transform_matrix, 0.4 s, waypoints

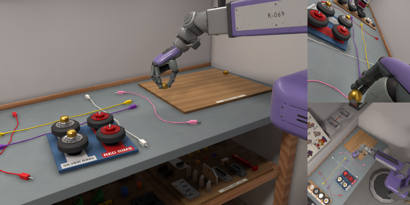R 638 82 101, 0 0 -100, 49 87 0, 15, tips 14 32 121, 24 61 123, 6 63 122, -8 29 64, -17 31 56. Base. Camera -196 693 447, 77 -52 -37, -57 -82 -3
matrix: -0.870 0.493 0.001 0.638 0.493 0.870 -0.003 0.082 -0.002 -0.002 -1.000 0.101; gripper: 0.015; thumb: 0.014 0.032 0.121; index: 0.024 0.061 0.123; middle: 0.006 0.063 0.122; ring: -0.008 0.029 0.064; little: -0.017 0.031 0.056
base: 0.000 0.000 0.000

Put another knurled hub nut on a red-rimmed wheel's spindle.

matrix: -0.981 0.195 -0.003 0.598 0.195 0.981 0.000 0.179 0.003 0.000 -1.000 0.103; gripper: 0.001; thumb: 0.016 0.044 0.117; index: 0.022 0.053 0.121; middle: 0.006 0.058 0.120; ring: -0.008 0.029 0.063; little: -0.016 0.031 0.058
